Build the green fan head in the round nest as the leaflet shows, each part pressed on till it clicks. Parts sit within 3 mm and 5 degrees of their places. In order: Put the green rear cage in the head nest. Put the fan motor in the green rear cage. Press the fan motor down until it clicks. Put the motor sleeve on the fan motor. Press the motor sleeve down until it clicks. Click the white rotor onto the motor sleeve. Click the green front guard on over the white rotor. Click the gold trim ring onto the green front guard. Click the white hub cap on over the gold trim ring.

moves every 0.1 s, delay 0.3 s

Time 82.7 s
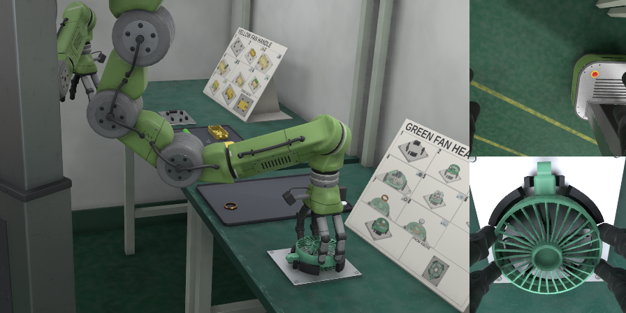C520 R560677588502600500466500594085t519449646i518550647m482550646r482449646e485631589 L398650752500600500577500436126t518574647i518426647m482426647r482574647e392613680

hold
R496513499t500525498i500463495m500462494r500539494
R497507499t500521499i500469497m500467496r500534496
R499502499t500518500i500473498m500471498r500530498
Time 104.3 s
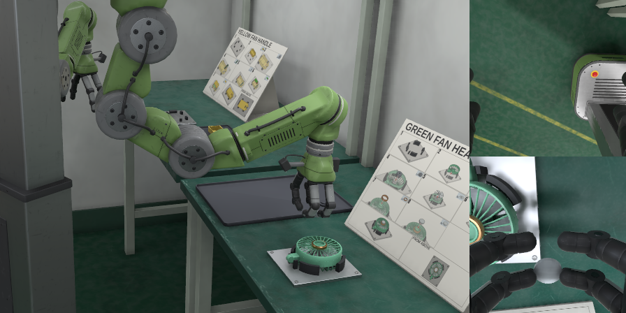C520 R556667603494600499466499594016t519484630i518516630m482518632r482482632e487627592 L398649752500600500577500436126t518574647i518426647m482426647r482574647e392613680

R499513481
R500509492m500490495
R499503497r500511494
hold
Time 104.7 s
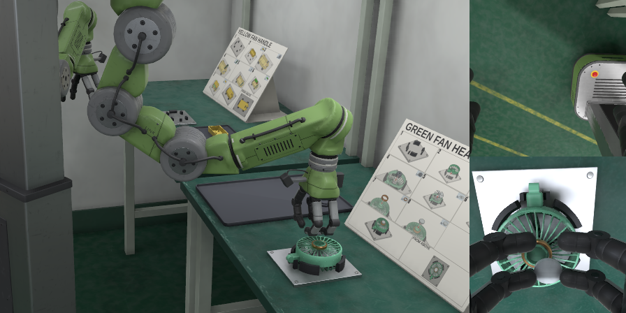C520 R556670587494600499466499594016t519484630i518516630m482518631r482482632e486628589 L398649752500600500577500436126t518574647i518426647m482426647r482574647e392613680

Rm500489494e496477500
Rr500512493
hold
Rm500488494r500513493
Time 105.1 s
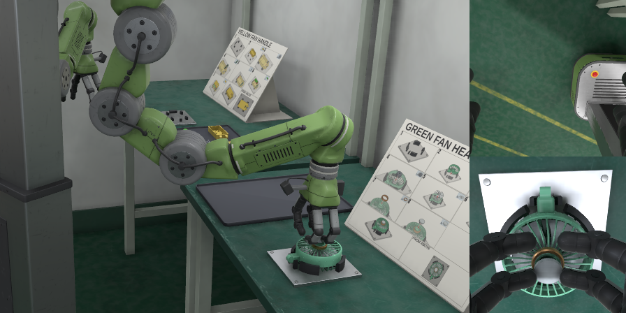C520 R556672586494600498466500594016t519484630i518516630m482518631r482482632e486629589 L399649752500600500577500436126t518574647i518426647m482426647r482574647e392613680

R500500500
R500502500m500487493
R500504499r500514492
R499505499e499499500
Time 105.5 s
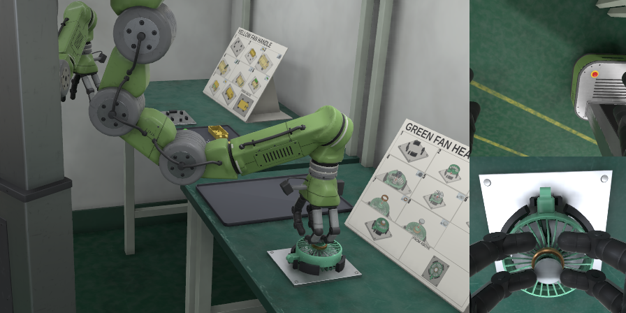C520 R556672586494600498466500594016t519484630i518516630m482518631r482482631e486629589 L398649752500600500577500436126t518574647i518426647m482426647r482574647e392613680

R499505499m500486492e498499500
R499505499e499501500
R499506499m500485492r500515491
R498507500
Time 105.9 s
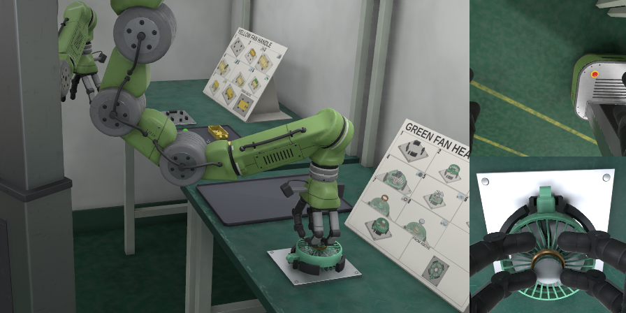C520 R556674586493600498466500594016t519484630i518516630m482518631r482482631e485629589 L398649752500600500577500436126t518574647i518426647m482426647r482574647e392613680

R497509500
R496510500m500484492r500516492
R496512499m500484493
R495513499r500518493
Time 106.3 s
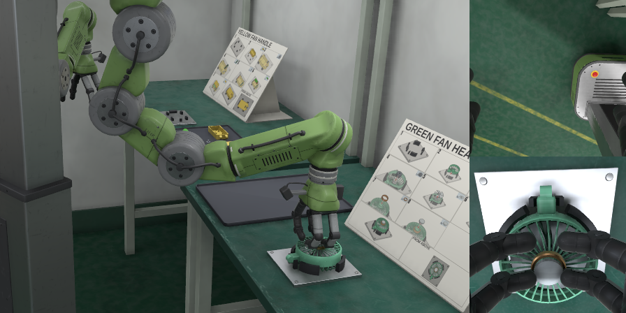C520 R556675586495600498466500594016t519484630i518516630m482518630r482482630e485630589 L398649752500600500577500436126t518574647i518426647m482426647r482574647e392613680

R495513499m500483494
Rm500483495r500519494
Rm500482495r500520494
hold
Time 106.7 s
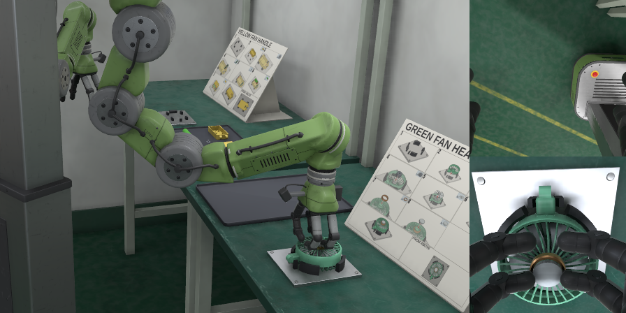C520 R556675586496600498466501594016t519484630i518516630m482518629r482481629e484631589 L398650752500600500577500436126t518574647i518426647m482426647r482574647e392613680

Rr500521494
Rm500481495r500521494
R496512499r500522494
R497508499m500480495r500522494
R498503499m500480495r500522494
R499499499r500522492
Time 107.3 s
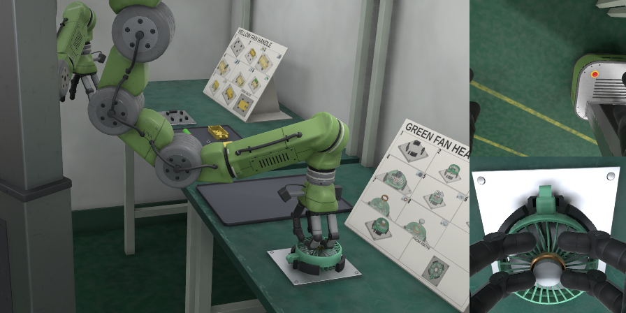C520 R556675586497600498466501594016t519484630i518516630m482518630r482481630e484631589 L398650752500600500577500436126t518574647i518426647m482426647r482574647e392613680

R499497499m500480492r500522491
R499497500m500480490r500522489
Rm500479488r500522487
Rr500521486
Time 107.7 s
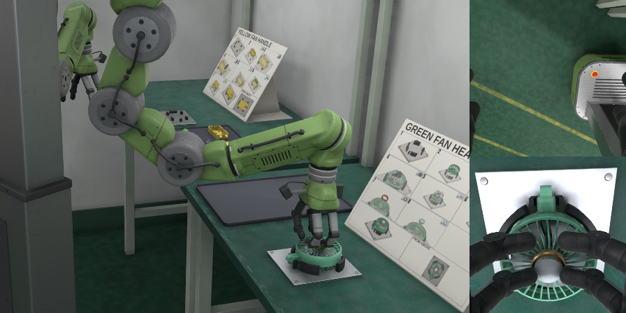C520 R556674586495600498466500594016t519484630i518516630m482518634r482483634e485630589 L398649752500600500577500436126t518574647i518426647m482426647r482574647e392613680

Rm500479486r500521485
Rm500479485
R500503499m500479484r500521484
R500506499t500498500i500502500m500480484r500518484
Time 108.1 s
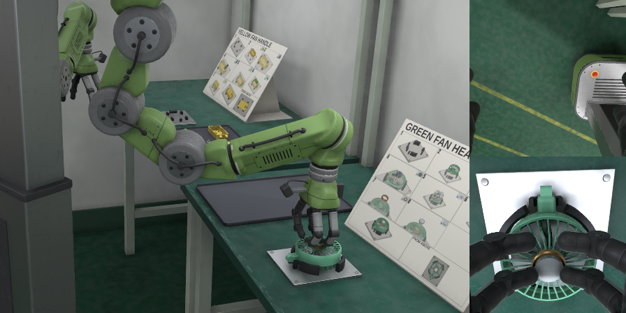C520 R556673586494600498466500594016t519484630i518516630m482518635r482483634e485629589 L398649752500600500577500436126t518574647i518426647m482426647r482574647e392613680

R499506499t500493500i500508500m500486485r500513485
R499507500t500487502i500513500m500493488r500506488
Rt500488500i500513500m500496490r500503490
Rt500492500m500498493r500502493
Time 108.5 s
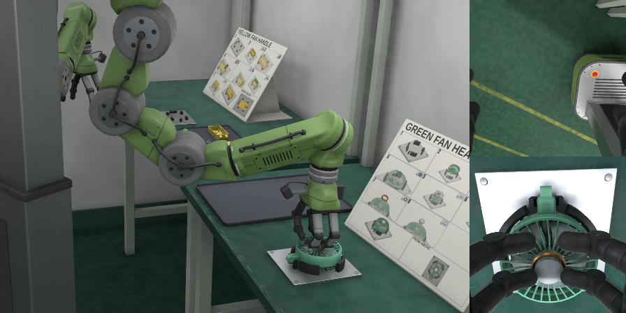C520 R556675586494600498466500594020t519482630i518518630m482518631r482482631e485630589 L398649752500600500577500436126t518574647i518426647m482426647r482574647e392613680

Rm500500497r500500497
Rm500502500r500498500
R499499499m500504502r500496502
Rm500507505r500493505
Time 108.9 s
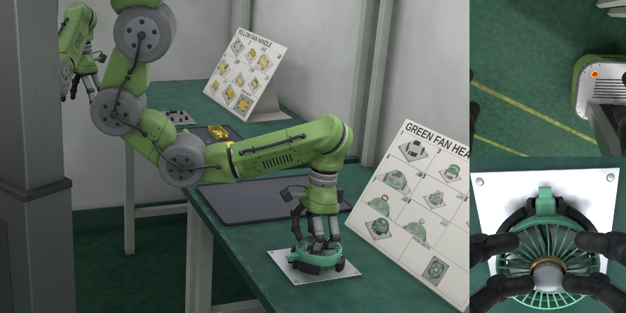C520 R556676586494600498466500594044t519470631i518530630m482519623r482481623e485630589 L399649752500600500577500436126t518574647i518426647m482426647r482574647e392613680

Rm500509506r500491506
Rm500507505r500493505
Rm500505503r500495503
hold
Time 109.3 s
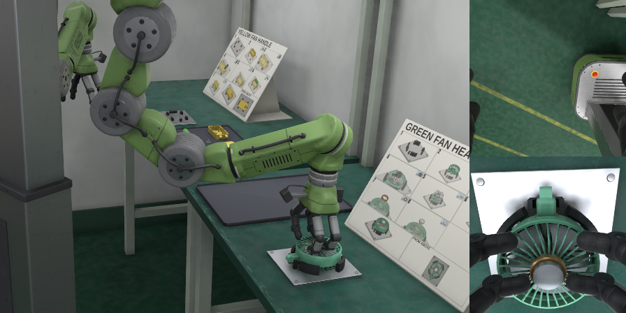C520 R556676586494600498466500594045t519469631i518531630m482524626r482476626e485630589 L398649752500600500577500436126t518574647i518426647m482426647r482574647e392613680

R499499499t500499500i500501501m500503501r500497501
R499491499i500501500
R500481500
R502471500501500498500i500501500
R504466499501500496500
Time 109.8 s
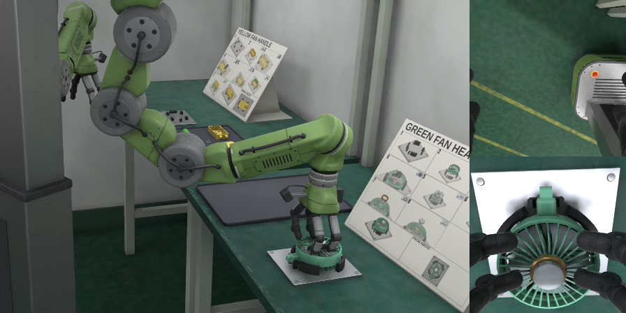C520 R556676586494600498466500594046t519469631i518531631m482531631r482469631e485629589 L398649752500600500577500436126t518574647i518426647m482426647r482574647e392613680

R513473498501500496500
R521485497501500497500
R517495498501500498500
hold
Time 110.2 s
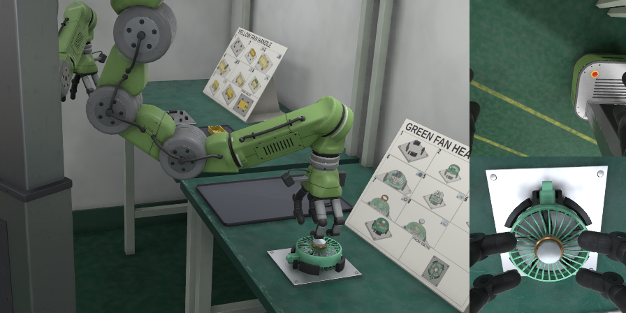C520 R558663586498600499466500594047t519468631i518532631m482532631r482468631e487624589 L398649752500600500577500436126t518574647i518426647m482426647r482574647e392613680

hold
hold
hold
hold
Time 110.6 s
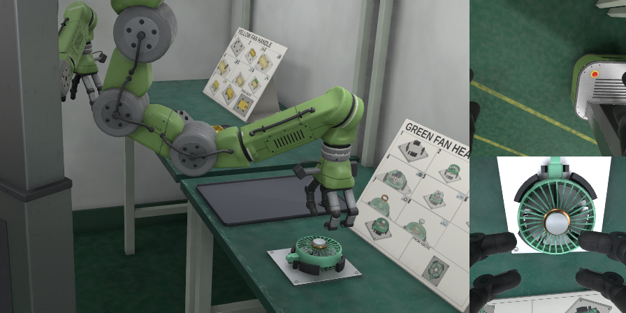C520 R564661586500600500466500594047t519468631i518532631m482532631r482468631e491623588 L399649752500600500577500436126t518574647i518426647m482426647r482574647e392613680

hold
hold
hold
hold
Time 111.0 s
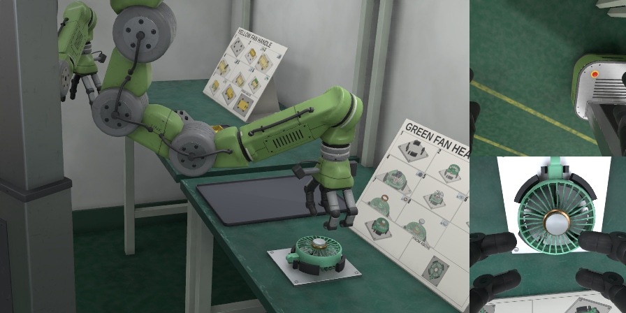C520 R564661586500600500466500594047t519468631i518532631m482532631r482468631e491623588 L398649752500600500577500436126t518574647i518426647m482426647r482574647e392613680

hold
hold
hold
hold
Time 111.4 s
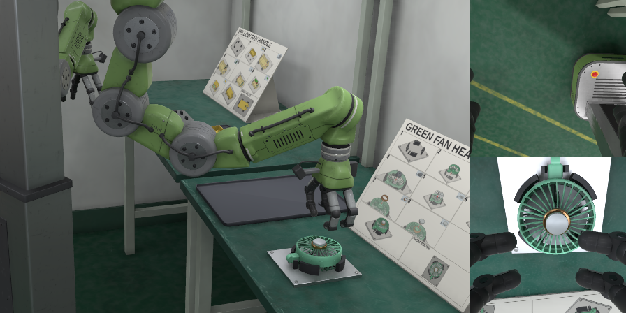C520 R564661586500600500466500594047t519468631i518532631m482532631r482468631e491623588 L399649752500600500577500436126t518574647i518426647m482426647r482574647e392613680

hold
hold
hold
hold
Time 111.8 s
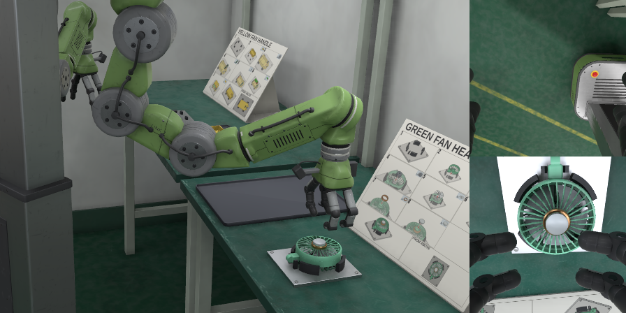C520 R564661586500600500466500594047t519468631i518532631m482532631r482468631e491623588 L398649752500600500577500436126t518574647i518426647m482426647r482574647e392613680

hold
